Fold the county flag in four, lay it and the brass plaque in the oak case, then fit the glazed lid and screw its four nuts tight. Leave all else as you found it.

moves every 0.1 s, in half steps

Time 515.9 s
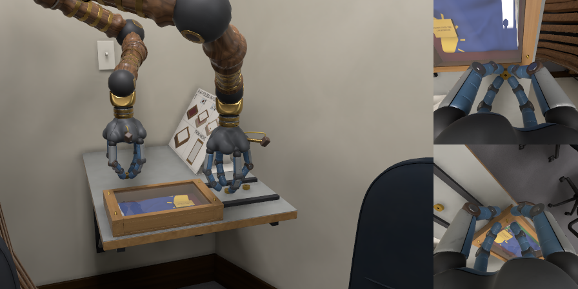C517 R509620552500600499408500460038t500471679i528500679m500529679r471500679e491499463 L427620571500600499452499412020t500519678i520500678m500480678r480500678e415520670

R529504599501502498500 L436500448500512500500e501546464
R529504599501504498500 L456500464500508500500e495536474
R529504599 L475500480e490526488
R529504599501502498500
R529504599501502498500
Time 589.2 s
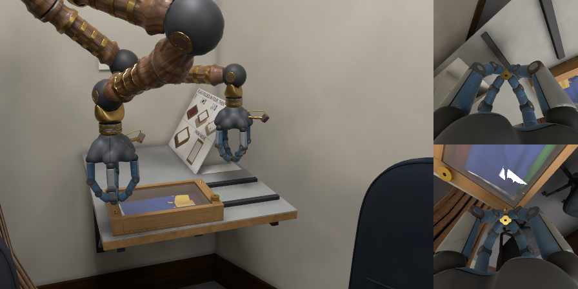C517 R430620527500600500515500401020t500480678i519500678m500520678r480500678e487504454 L515619614501600500552500414020t500520678i519500678m499481678r480501678e413545647

L427504434499502502500e462538494
L425504433499504502500e464538488
L425504433e464536487
L429502435499502502500e467532485
L434502443499502502500e474528484
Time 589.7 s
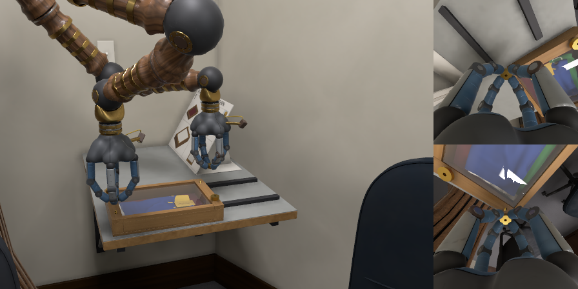C517 R430620527500600500515500401020t500480678i519500678m500520678r480500678e487504454 L495620596501600500550500413020t500520678i519500678m499481678r480501678e401556645

L447502454
L466502472
L483500487i470499481r530500481
L494498498
L497498501499502502500
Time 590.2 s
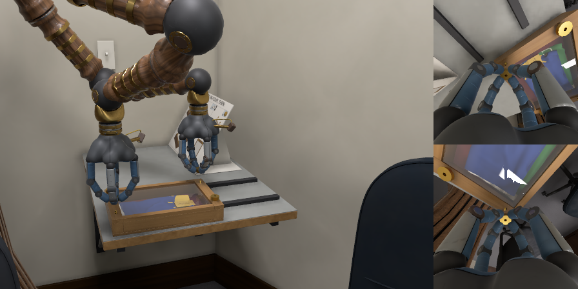C517 R430620527500600500515500401020t500480678i519500678m500520678r480500678e487504454 L486620587500600500549500413020t500520678i519500678m499481678r480500678e397560643

hold
L497498501500500500500
R497506501 L498506499
R498524506 L502524501
R497536507e493526506 L506536502
